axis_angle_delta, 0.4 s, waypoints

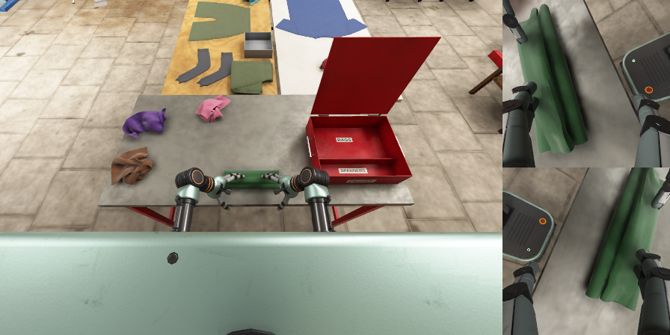R 380 -90 885, 12 48 -87, 86 39 33, 126, tips 0 -75 145, 12 74 147, -12 74 146. L 381 74 883, 12 -54 -84, -86 37 -36, 126, tips 0 75 145, 12 -74 147, -12 -74 146. Base. Head 0 63. Camera 115 0 1637, 45 0 -89, 0 -100 0

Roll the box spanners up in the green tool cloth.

right position: 0.0 0.0 0.0; rotation: -0.11 -0.85 -0.51 0.7; thumb: 0.0 0.1 0.1; index: 0.0 0.0 0.0; middle: 0.0 0.0 0.0
left position: 0.0 0.0 0.0; rotation: 0.10 -0.74 0.67 0.6; gripper: 12.6; thumb: 0.0 0.0 0.1; index: 0.0 0.1 0.0; middle: 0.0 0.0 0.0
base: -0.1 0.0 0.0
head: -0.1 -0.1
